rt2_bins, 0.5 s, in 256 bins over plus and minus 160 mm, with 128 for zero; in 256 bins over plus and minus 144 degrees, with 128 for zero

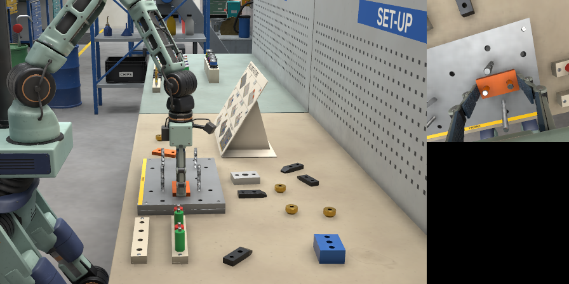R 423 -37 51, 0 1 -100, 1 -100 -1, 87. Base. Camera 417 -1542 630, 6 95 -29, 100 -6 1

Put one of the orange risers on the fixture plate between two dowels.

0 128 128 129 128 128 128 62 128 128 128
